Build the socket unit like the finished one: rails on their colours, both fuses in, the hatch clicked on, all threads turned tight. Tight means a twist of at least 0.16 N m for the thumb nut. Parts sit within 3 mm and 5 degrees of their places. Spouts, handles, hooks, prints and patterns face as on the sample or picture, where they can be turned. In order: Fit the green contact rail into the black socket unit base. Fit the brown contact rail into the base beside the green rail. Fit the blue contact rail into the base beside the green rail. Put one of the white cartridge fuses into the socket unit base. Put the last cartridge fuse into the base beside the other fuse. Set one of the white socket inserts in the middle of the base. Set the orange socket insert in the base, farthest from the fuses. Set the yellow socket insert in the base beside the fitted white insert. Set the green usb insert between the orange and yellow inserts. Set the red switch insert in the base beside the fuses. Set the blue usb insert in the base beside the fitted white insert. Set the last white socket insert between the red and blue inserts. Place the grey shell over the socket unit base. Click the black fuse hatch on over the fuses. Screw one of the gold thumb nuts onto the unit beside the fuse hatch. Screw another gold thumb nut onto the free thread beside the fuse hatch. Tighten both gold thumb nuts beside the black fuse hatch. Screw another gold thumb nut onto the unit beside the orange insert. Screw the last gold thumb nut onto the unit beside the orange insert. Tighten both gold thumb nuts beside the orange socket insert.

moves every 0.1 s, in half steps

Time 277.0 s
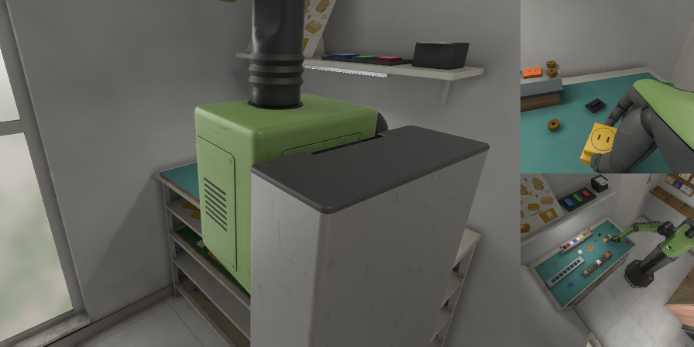C523 R571639510502586550600494506025t515519624i515572625m507545563r490542556e585596422

R498498498 B488500542
B485499554
B483499562
R498498500 B482499564
B483499559
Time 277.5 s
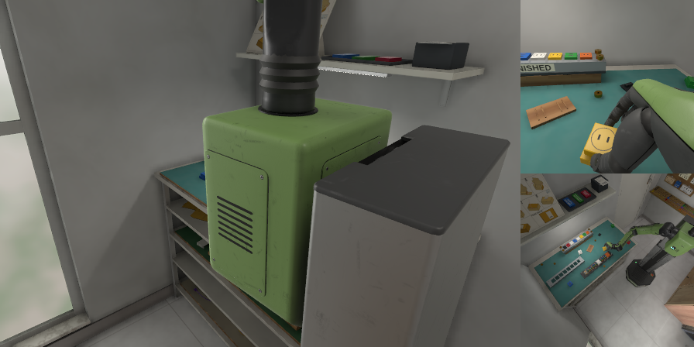C523 R538638512491586550596494528025t515519624i515572625m507545563r490542556e573596430

B486499551
B490500538
R500502502 B494500522
R502502502
hold
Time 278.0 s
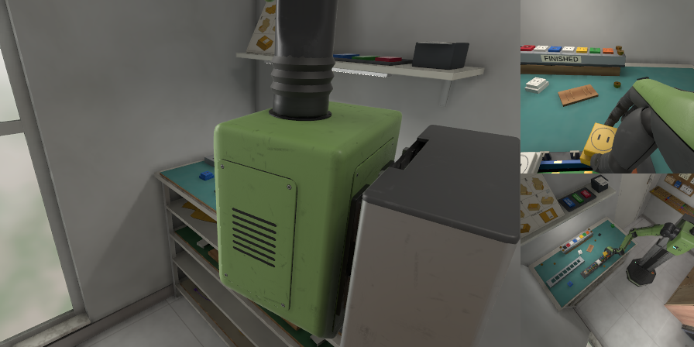C523 R524638511486586549593494537025t515519624i515572625m507545563r490542556e565596433

hold
hold
hold
R493490505499494496500
R486482511497486492500
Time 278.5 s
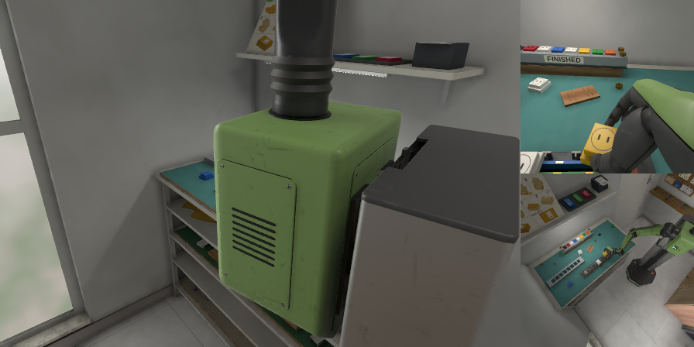C523 R523637512486587547591493540025t515519624i515572625m507545563r490542556e565595433

R479482516492482489500
R475488521490478488500
R468494526492474489500
R463498531497472496500
R463506529505478507500
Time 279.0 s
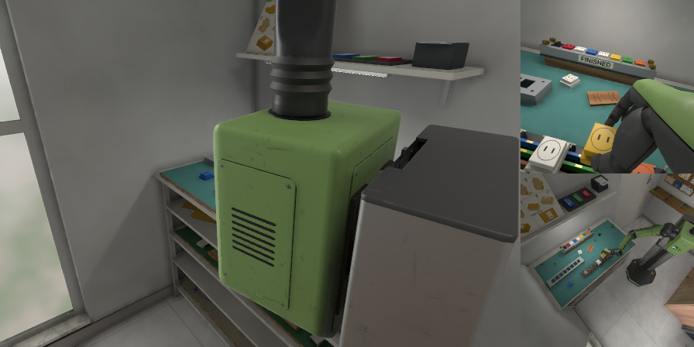C523 R515635519483590539579489560025t515519624i515572625m507545563r490542556e560596436

R468516524509484517500t500512498i501488498r500501500
R477526518507492517500t501515498i502486497
R484530511503496514500t500512498i501488498
R491520506t500511499i501490498
hold
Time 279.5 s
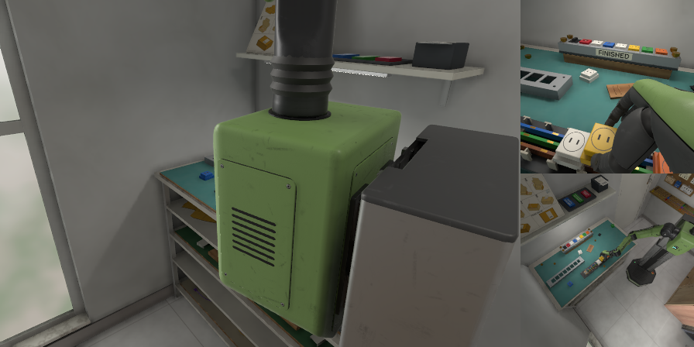C523 R510641523470586541577496564025t515519624i515573626m507545563r490543556e558598435

Rt501510498
hold
hold
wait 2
R502500500
hold
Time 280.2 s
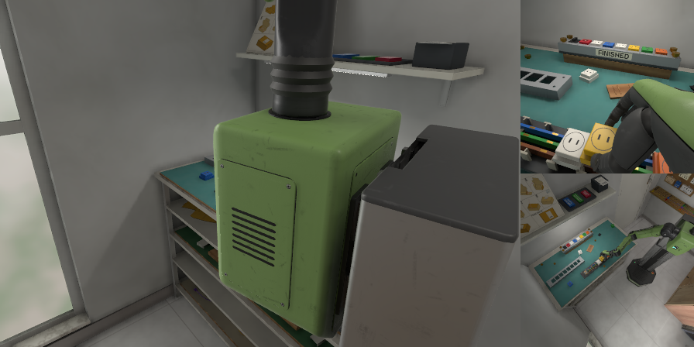C523 R510641523471586541577496564025t515519624i515572626m507545563r490543556e558598435

hold
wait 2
R500502500
R500506500498500500500
R500508498
R500510500
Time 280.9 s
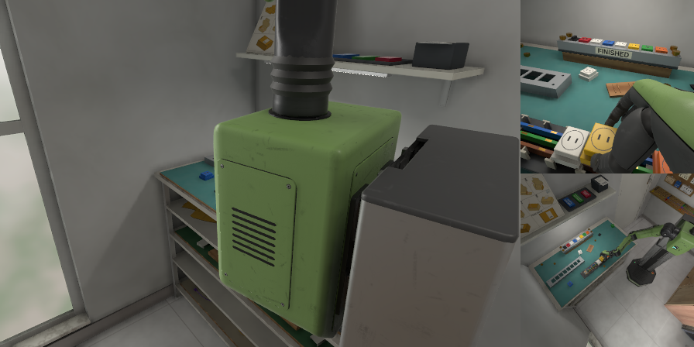C523 R510642522471587540577496564025t515519624i515572626m507545563r490543556e558598434

R500512500498500500500
R500510500
R500510500
R500512500
R500512500500498502500
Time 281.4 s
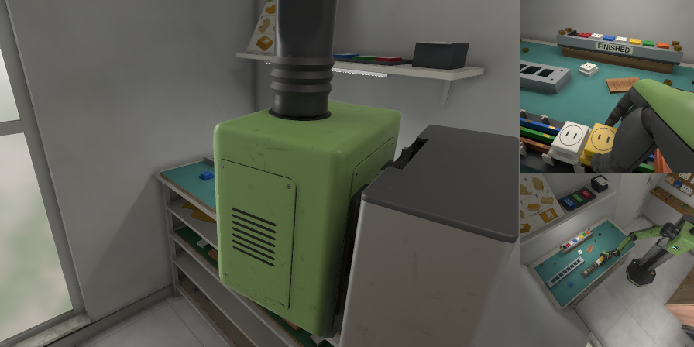C523 R510646523470587539576498564025t515519624i515572626m507545563r490543556e557599434

R500510500
R500510500498500500500
R500512500
R500512500
R500508500
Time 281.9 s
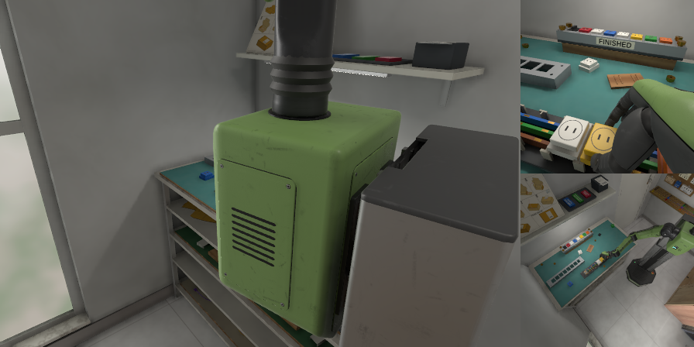C523 R510649523469587538576499565025t515519624i515573626m507545563r490543556e556600433

R500504498500500500500
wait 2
Rt500508499i501491498
Rt500503500i501497500
Rt500499500i500501500
Rt500498500i500502500
R498500500t500497500i500503500
Rt500496500i500504500
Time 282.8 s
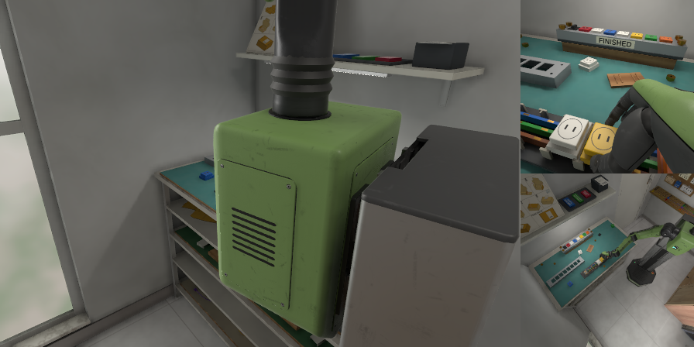C523 R510649523469587538576499565028t515517624i515575626m507545563r490543556e556600433

Rt500494500i500508500m500499504r500498504
Ri500506500m500498507r500497506
Rm500498508r500497507
Rt500499500m500500506r500499506
Rm499500504r500500504
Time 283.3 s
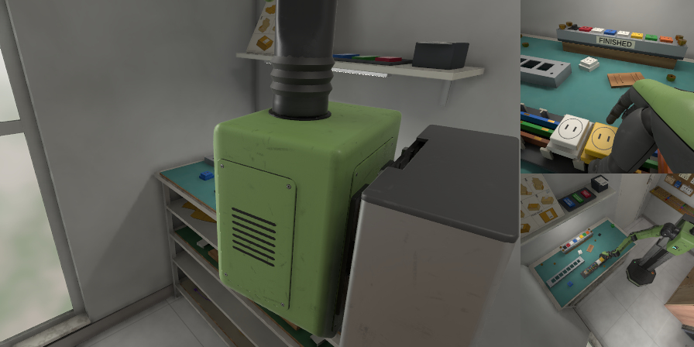C523 R510649523469587538576499565037t515511624i515582626m507543571r490540563e556600433

hold
Rr500500501
Rm500500501
hold
R500498500t500499500i500501500
R500486500502500500500
R500472500504500497500
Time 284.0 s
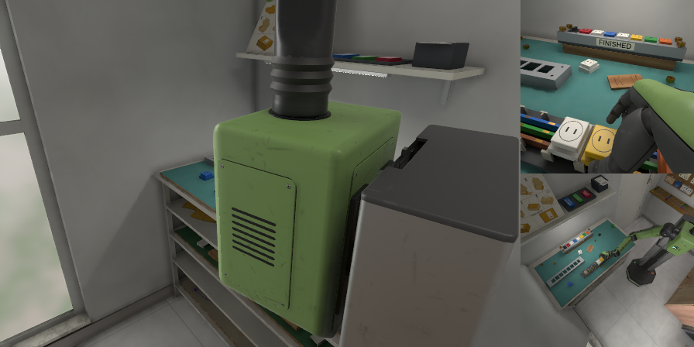C523 R510647523469587539576498565038t515510624i515583626m506543574r490540566e556600433

R500466498504502497500
R500468498504502497500
R498480500
hold
R500500500
hold
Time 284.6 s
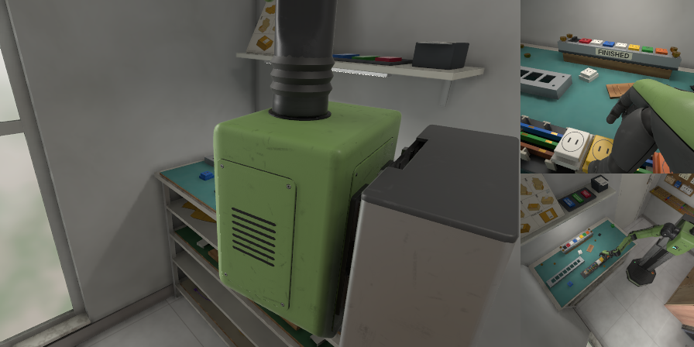C523 R510642523471587541577496564038t515510624i515583626m506543574r490540566e558598434

B500500499
B498500494
B495500483
B491500471
R504498497 B487500459
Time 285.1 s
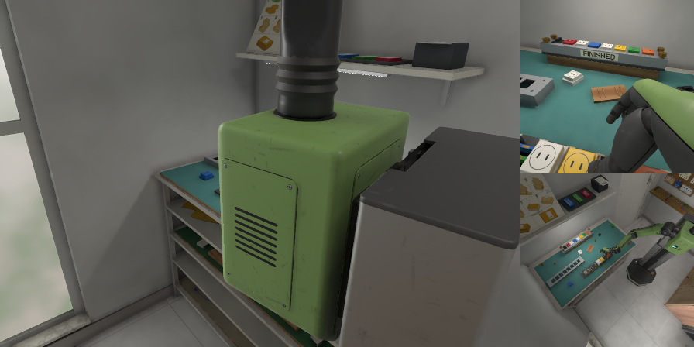C523 R524642521474587542580495559038t515510624i515583626m506543574r490540566e564598431

R506498497 B483501448
B481501439
B479501434
R500500500500502500500 B477501429
B476502424
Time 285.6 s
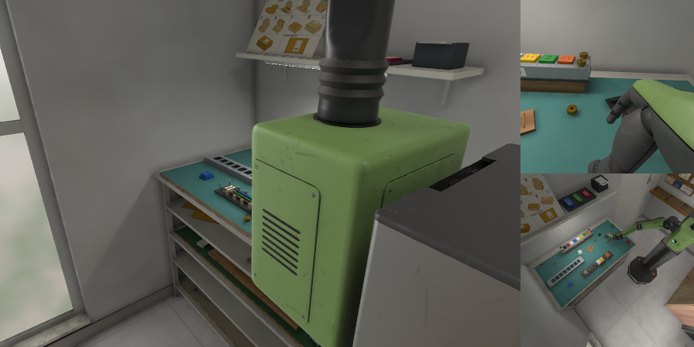C523 R579642507485587548593496537038t515510624i515583626m506543574r490540566e594598411

R502498498 B476502423
B477502427
B478502431
B480501436
R496498501 B482501444
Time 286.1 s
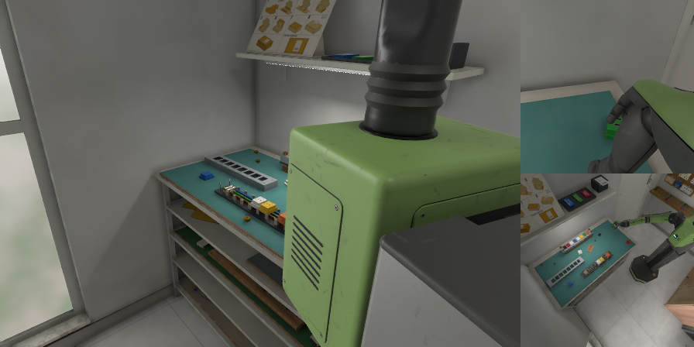C523 R631642476498587550599496511038t515510624i515583626m506543574r490540566e621598379

B485501452
B488501462
R498500502 B492501475
R496500503500498500500 B496500488
hold
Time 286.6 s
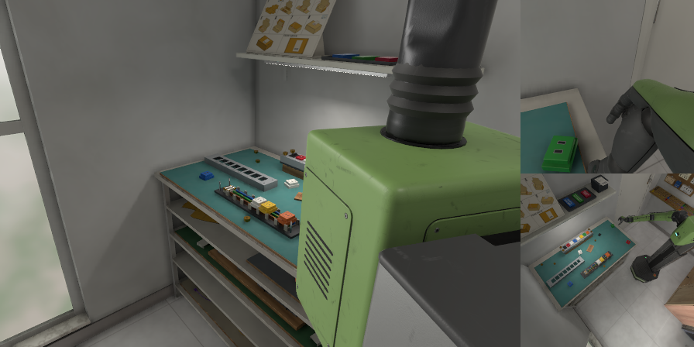C523 R649642461503586550600496501038t515510624i515583626m506543574r490540566e630598362

R498500502
hold
hold
R500498500
R498498511495494497500
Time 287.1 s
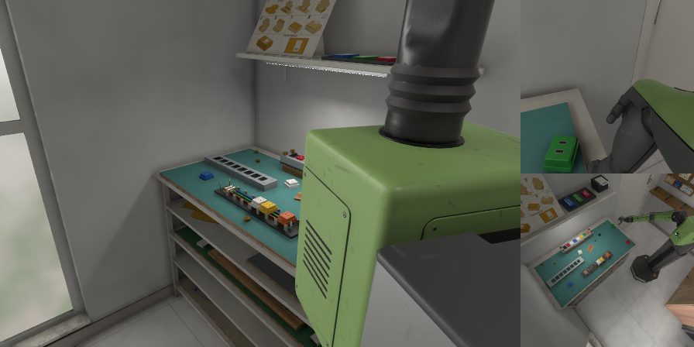C523 R649641461503587550600495502038t515510624i515583626m506543574r490540566e630598363

R498498523487490496500
R498502535481486495500
R498508545479482496500
R499516559490480500500
R500522565503482506500
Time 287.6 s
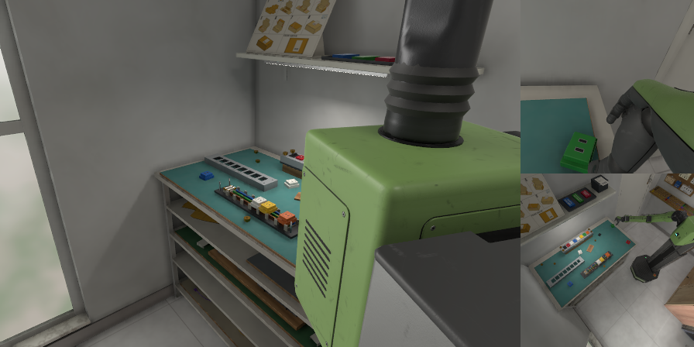C523 R648644473498592538598495518038t515510624i515583626m506543574r490540566e622599374

R501526551509488506500
R503522530511494506500
R504512511
hold
hold
hold
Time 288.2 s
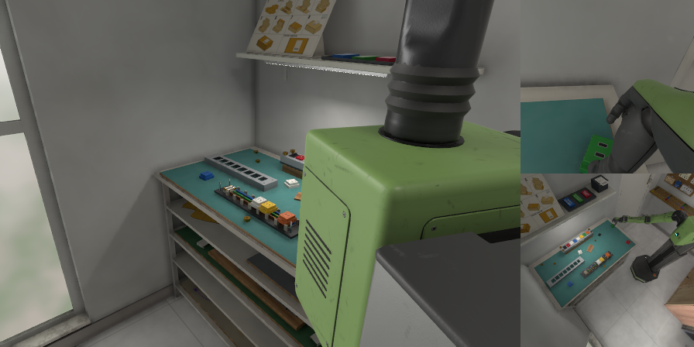C523 R648648479493590543598497522038t515510624i515583626m506543574r490540566e618598379

R500500500
R500508500
R498522500502498502500
R498532500505496503500
R498534500505498503500
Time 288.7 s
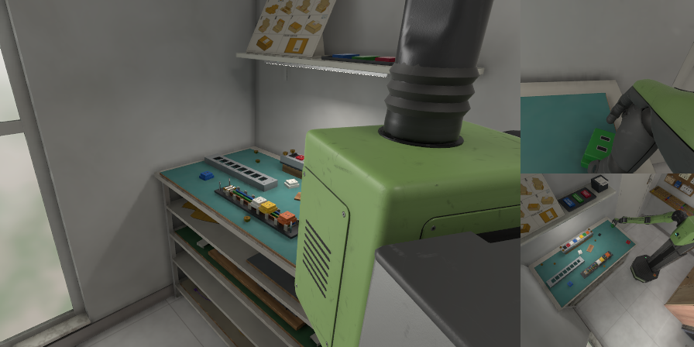C523 R648653480491589545597498524038t515510624i515583626m506543574r490540566e617599379

R500526500503498504500
R500512500
hold
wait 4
R498498500
hold
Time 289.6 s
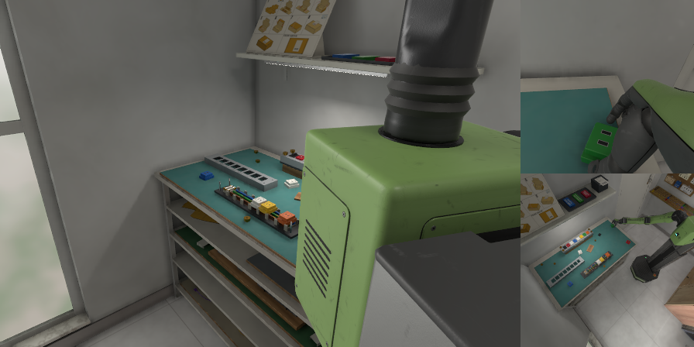C523 R648656480490588546597499524038t515510624i515583626m506543574r490540566e616600379

hold
R500500500
hold
Rt500505500i500495500
hold
Rt500505500
Rt500504500i500495500
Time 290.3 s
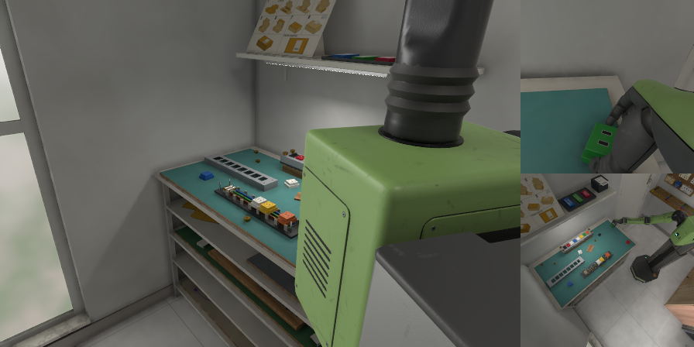C523 R648656480490588546597499524031t515515624i515578626m506543574r490540566e616600379

Rt500504500i500494500
hold
Rt500504500i500494500
Rt500501500i500498499
Rt500509499i501490498m500500499r500500499
Rt501519496i502481495m500500497r500500497
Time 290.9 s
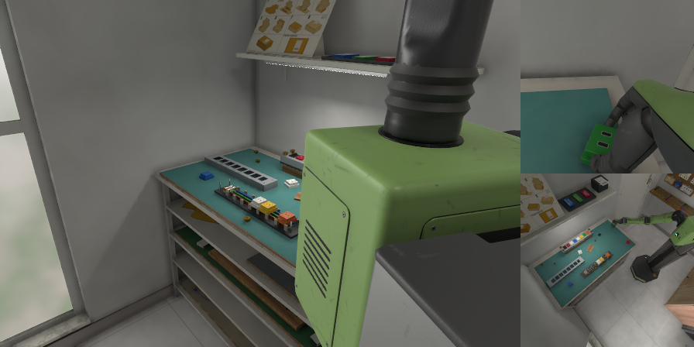C523 R648656480490588546597499524025t515518624i515573625m506543574r490540565e616600379

Rt502525494i503476493
Rm500500497r500500497
Ri503475493m500500497r500500497
Rt501524494m500500497
Rm500500497r500500497
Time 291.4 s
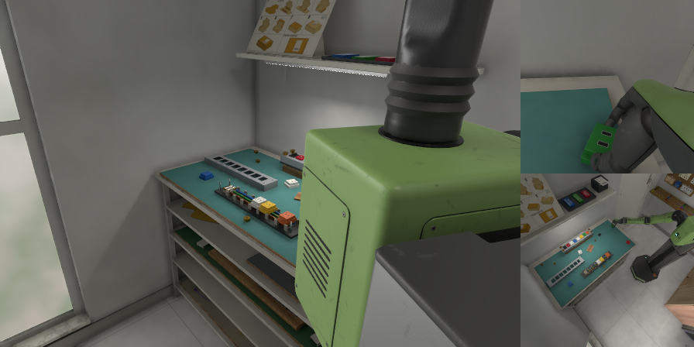C523 R648656480490588546597499524024t516520624i515572625m506543569r490540561e616600379

hold
Rm500500497r500501497
R500486500500502498500
R500464498499502496500m500500497
R501450494492502491500m500501498r500501499
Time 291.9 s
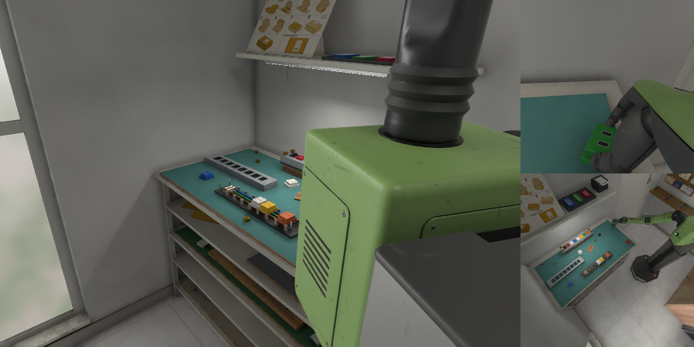C523 R648651479492589545597497523023t516520624i514573625m506543565r490541557e617599379

R502448487482500489500
R503452483486502490500
R504454477503508495500t500523494m500501499r500501499
R506464477514510499500
R505478481514510501500
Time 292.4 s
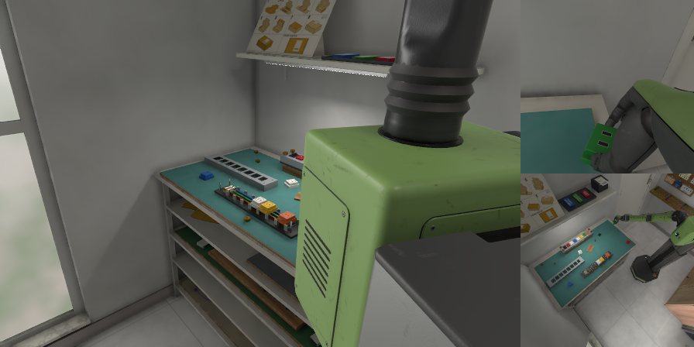C523 R650639474500590544598492518024t515520624i514573625m506545563r490543556e623597374

R502488489511506502500
hold
hold
hold
hold
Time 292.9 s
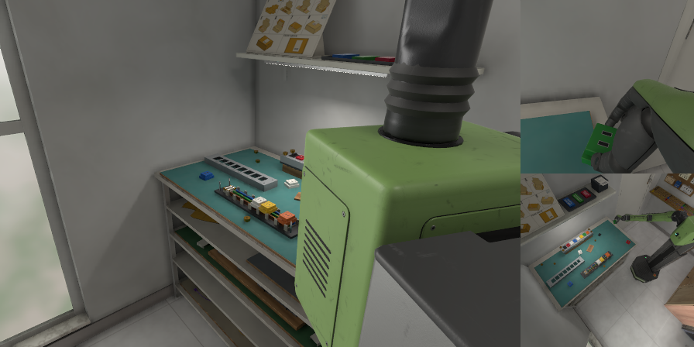C523 R650638473500588547598492515024t515520624i514573625m506545563r490543556e625597372

B500500503
B501500512
R498500500 B503500524
R496500503 B505500537
R494500503 B506500548
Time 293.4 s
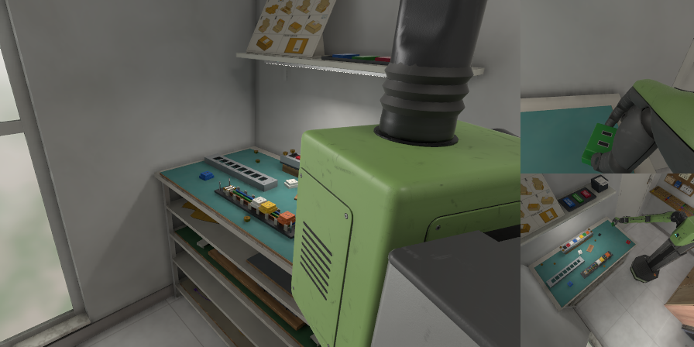C523 R635638484495588547597492524024t515520624i514573625m506545563r490543556e620597379

B507500557
R498498500 B508500564
B508501570
B509501574
R498500500500500500500 B509501576
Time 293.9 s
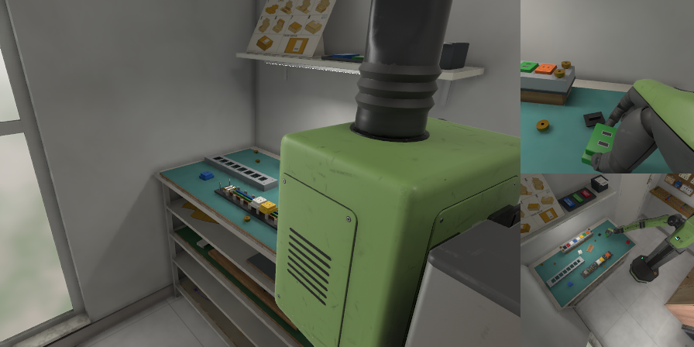C523 R585638508484588544587492548024t515520624i514573625m506545563r490543556e599597401

B509501576
B509501573
R500498498 B509501569
B507501562
B506501554
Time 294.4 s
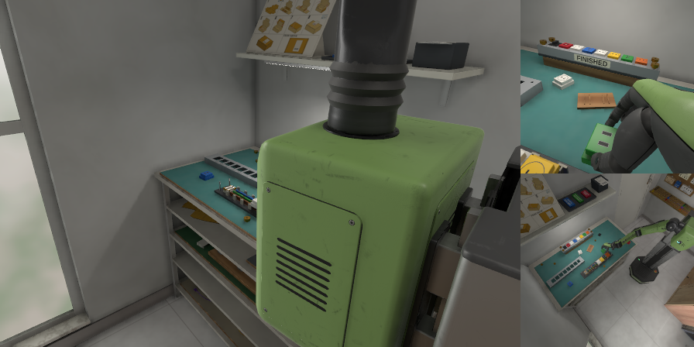C523 R529638517473588538572492569024t515520624i514573625m506545563r490543556e570597419

R504498497 B505500543
Rt499523494i504474492 B504500533
R502500500 B503500522
hold
R502500500
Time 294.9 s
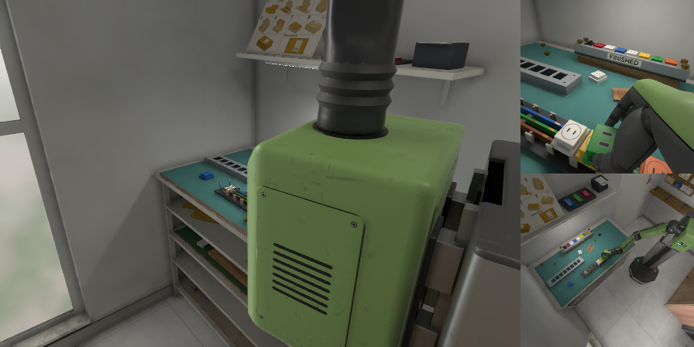C523 R510638517470588536566492575024t513520624i515573625m506545563r490543556e557597424

hold
hold
hold
hold
R504490497499500494500
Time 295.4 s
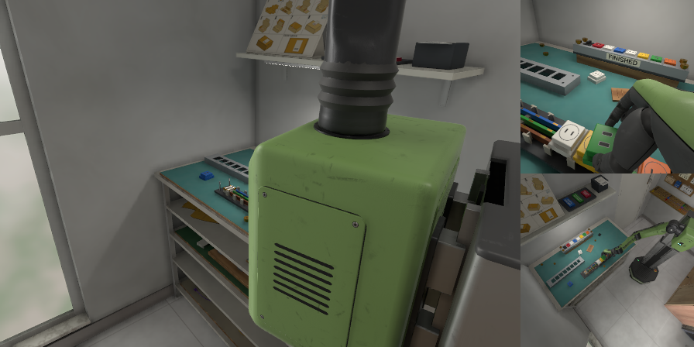C523 R511638517470588536566492575024t513520624i515573625m506545563r490543556e558597424

R509482494496502489500
R516486489494506489500t502523494
R520496486493510493500
R518504487500512502500
R514512489506512513500
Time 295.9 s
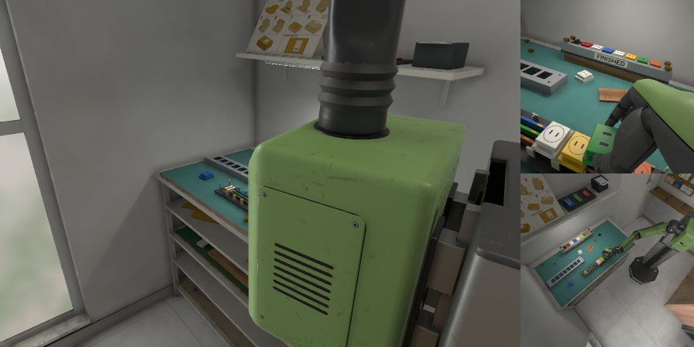C523 R516637514476590536571491570024t514520624i515573625m506545563r490543556e559596424

R513522492507512515500
R509524494502508512500
R504518497
hold
R500500498500502500500
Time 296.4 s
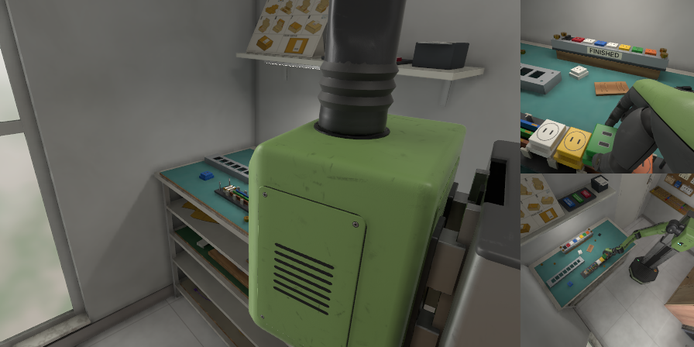C523 R517641514472588539575495566024t514520624i515573625m506545563r490543556e562597422

R500500498
R500496500500500500500
R498480500501498496500
R498462500500496490500
R498452498495498485500
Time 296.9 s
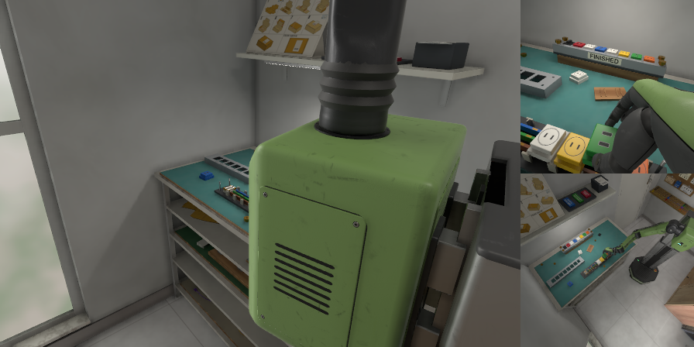C523 R517637514474589539574492567024t514520624i515573625m506545563r490543556e562596423

R498452498493500483500
R498466498501502496500
R500482498510506510500
R504496497511508514500
R504504497506506513500
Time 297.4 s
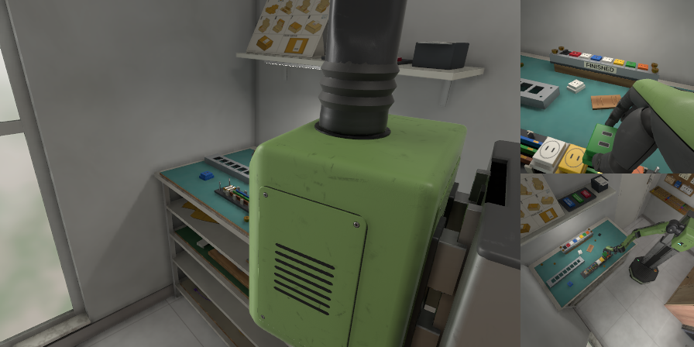C523 R517629513475587542577491563024t514520624i515573625m506545563r490543556e563594425

R500506498t503523494
R498502500
R500500500500500500500
R500500500
hold
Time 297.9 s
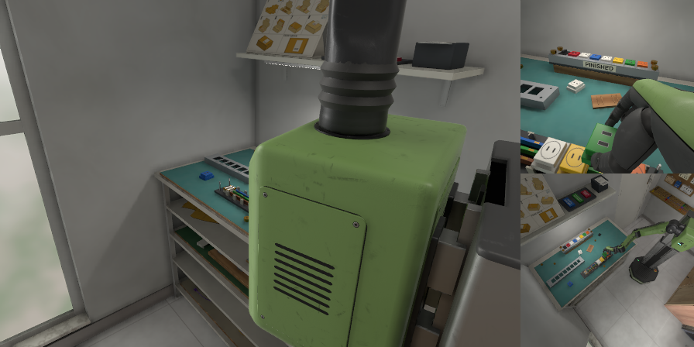C523 R517630513474586543577492563024t516520624i515573625m506545563r490543556e563595424

R500510500e500510500
R500526500e500528500
R500540500e500540500
R498544500e500544500
R498538498e500540500
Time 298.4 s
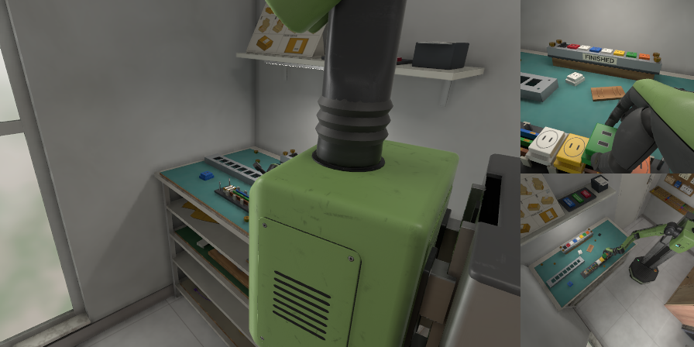C523 R517639513474586543577492563024t516520624i515573625m506545563r490543556e563602424

R498522498e500524500
R500504500t500523494
hold
hold
hold
hold
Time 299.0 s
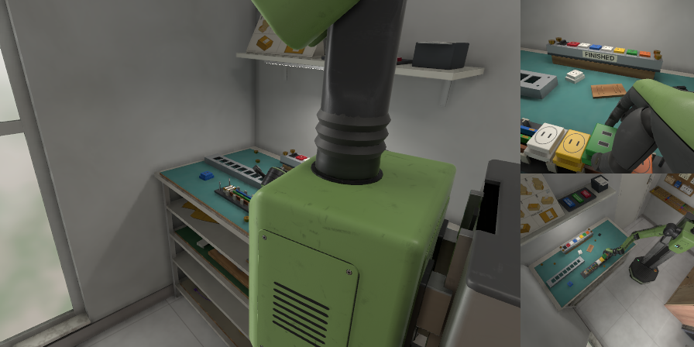C523 R517640513474586543577492563024t515520624i515573625m506545563r490543556e563605424

R500502498500498500500
R500504498500496498500
R502506500
R502510500
R500512500
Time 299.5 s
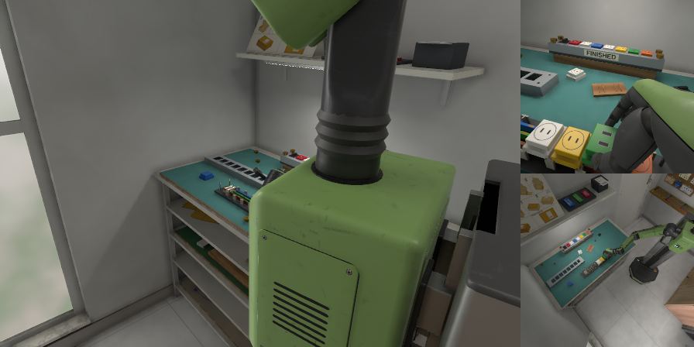C523 R518642513474587542576492564024t515520624i515573625m506545563r490543556e564606424

R500510500
R500510500500500500500
R500512500500500502500
R500512500
R500512500498498500500
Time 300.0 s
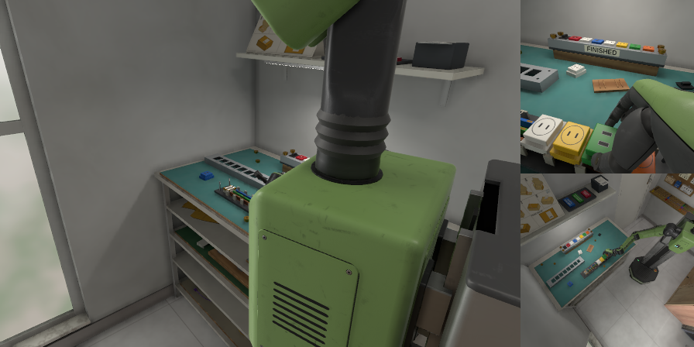C523 R518645513473587542576493565024t515520624i515573625m506545563r490543556e564606423

R498510500
R500510500
R500512498
R500512498498500502500
R500508500
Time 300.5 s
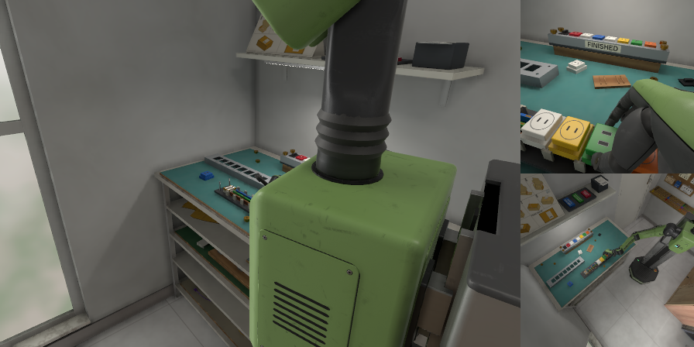C523 R518648513472587541576494565024t515520624i515573625m506545563r490543556e563607423

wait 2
R500500498
hold
Rt499513498i502485497
Rt500501500i500499500
Rt500499500i500501500
Rt500497500i500503500
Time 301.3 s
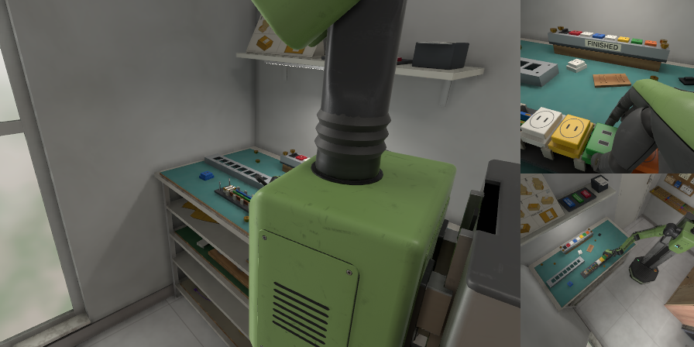C523 R518649513472587541576494565026t515519624i514575626m506545563r490543556e563607422

Rt500496500i500503500
Rt500493500i500506500m500499502r500499502
Rt500493500i500506500m500499506r500499505
Rr500498507
Rm500500506r500498506
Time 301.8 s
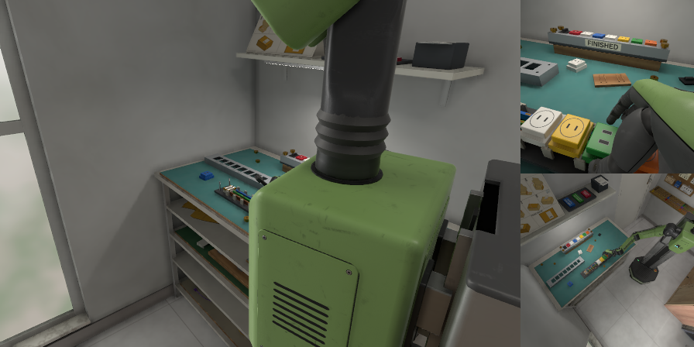C523 R518649513472587540575494565037t515511624i514582626m506544568r490541560e563607422

Rt500500501m500500506r500499505
hold
Rt500501500r500500502
Rm500500501
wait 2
R500474500502500498500t500499500i501501500
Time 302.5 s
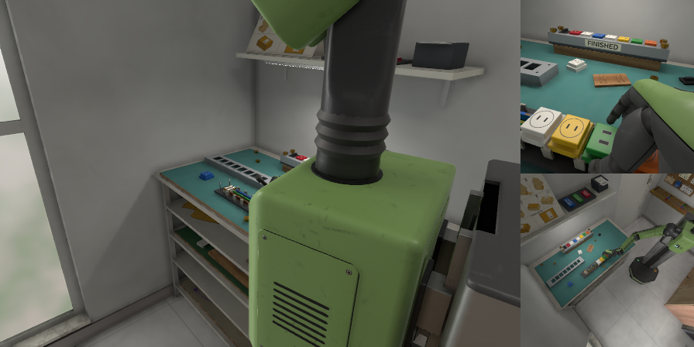C523 R518649513472587540576494565037t515512624i514582626m506544574r490540566e563607422

R499450494505500495500
R495450470506492491500
R492466445503482485500t500499500
R489484431501474482500
R489498427501470482500
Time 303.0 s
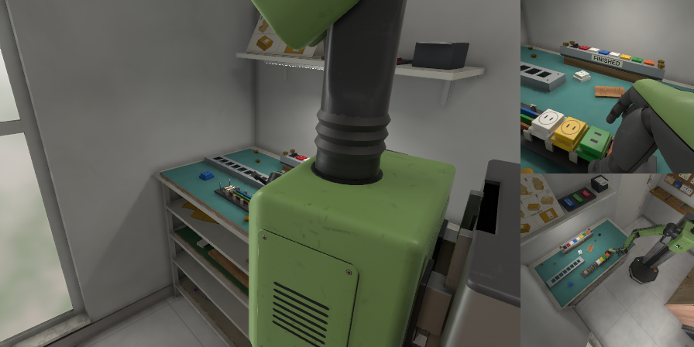C523 R516639503476588541566484573038t515511624i515583626m506544574r490540566e572604422

R488508423500468488500
R487514417501468492500
R487520409498470502500
R487522405496474511500
R487526407491484520500
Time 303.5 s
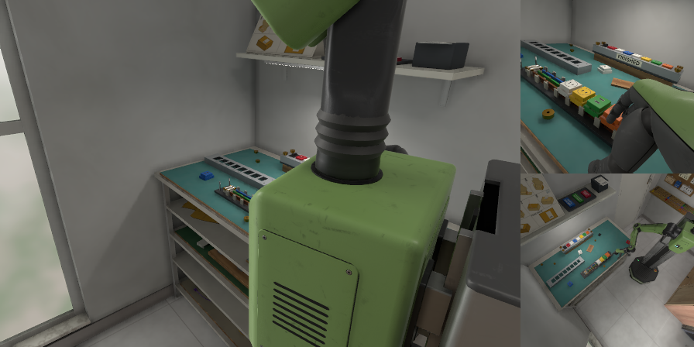C523 R513642480468589533543482589038t515511624i515583626m506544574r490540566e588597416

R488530415487496527500
R492530434486500523500
R495526452489500516500
R497516474494500509500
R498508490
